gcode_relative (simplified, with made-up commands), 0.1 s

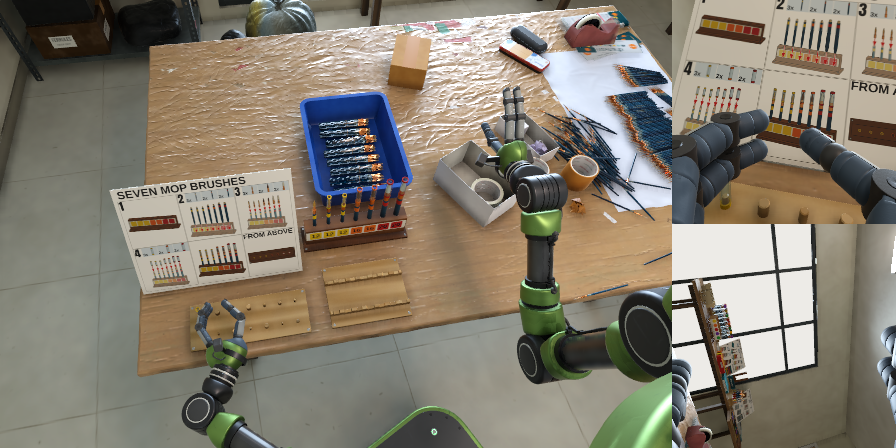R 598 -461 1160, 88 -41 26, -23 11 97, 126, tips 0 -75 146, 12 74 147, -12 74 147. L 663 272 869, 96 -28 0, -28 -96 0, 21, tips 0 20 146, 12 -19 146, -12 -18 146. Base. Camera 195 296 1912, 41 -32 -85, -57 -82 3

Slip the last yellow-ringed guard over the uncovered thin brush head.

T2 G91 G1 X2.4 Y8.2 Z-12.4 A0.0 B0.0 C0.0 S21.3
